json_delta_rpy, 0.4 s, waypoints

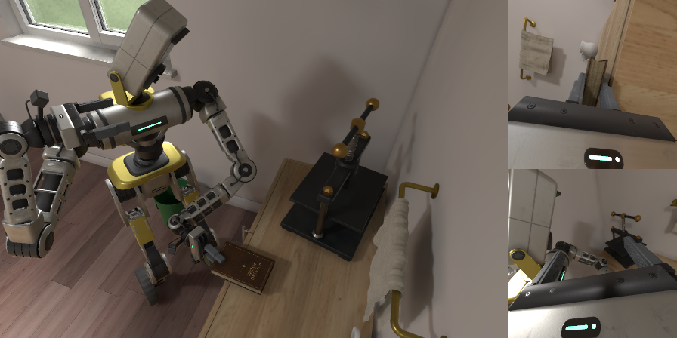R 279 -113 1314, 1 100 -7, 100 -1 1, 110. L 484 13 842, 98 21 -1, -1 -1 -100, 25. Camera 977 -226 1731, -59 43 -68, 58 81 1

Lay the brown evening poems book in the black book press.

{"right": {"position": {"x": -0.3, "y": 0.0, "z": 0.0}}, "left": {"position": {"x": -34.6, "y": 101.7, "z": 32.6}, "rotation": {"roll": -0.4, "pitch": 0.6, "yaw": -15.6}, "grip": 0.14}}
